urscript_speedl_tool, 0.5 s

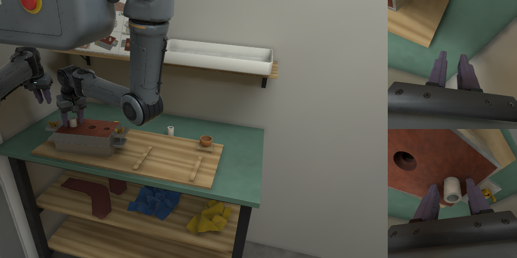R -454 533 1011, -19 96 23, -78 0 -63, 48. L -601 491 1110, -2 96 29, -100 0 -8, 22. Base. Camera 651, 3 47 88, 100 -5 0

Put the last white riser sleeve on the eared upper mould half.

speedl(in_tool([0.015, -0.067, -0.082, 0.04, 0.04, 0.19]), a=5) # right
rq_move(117) # right
speedl(in_tool([0.000, 0.000, 0.000, 0.00, 0.00, 0.00]), a=5) # left
rq_move(195) # left
set_base([0.000, 0.000, 0.000])
